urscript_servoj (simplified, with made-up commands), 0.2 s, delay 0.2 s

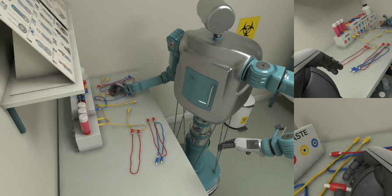R joints -15 10 31 86 -51 -28 150, 313 -615 4, 81 -31 -50, -35 -94 1, 11, tips 18 28 106, 18 66 108, 6 43 74. L joints 85 103 -95 122 133 -53 -48, 291 328 250, -18 -34 -92, -64 75 -15, 96, tips 15 12 123, 21 -106 124, 4 -106 125. Torso joints 373. Base. Camera 920 491 978, -51 -58 -64, -75 66 0
right: servoj([-0.2694, 0.1694, 0.5472, 1.5076, -0.8876, -0.4935, 2.6142])
right: rq_move(225)
right: set_thumb([0.018, 0.028, 0.106])
right: set_index([0.018, 0.066, 0.108])
right: set_middle([0.006, 0.043, 0.074])
left: servoj([1.4883, 1.8049, -1.6650, 2.1248, 2.3263, -0.9282, -0.8322])
left: rq_move(0)
left: set_thumb([0.015, 0.012, 0.123])
left: set_index([0.021, -0.106, 0.124])
left: set_middle([0.004, -0.106, 0.125])
set_torso([0.373])
set_base([0.000, 0.000, 0.0000])

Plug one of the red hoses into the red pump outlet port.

right: servoj([-0.2798, 0.1803, 0.5430, 1.4881, -0.8964, -0.4266, 2.6339])
right: rq_move(226)
right: set_thumb([0.017, 0.028, 0.106])
right: set_index([0.017, 0.066, 0.108])
left: servoj([1.4885, 1.8024, -1.6628, 2.1256, 2.3239, -0.9276, -0.8267])
set_base([0.000, 0.000, 0.0001])
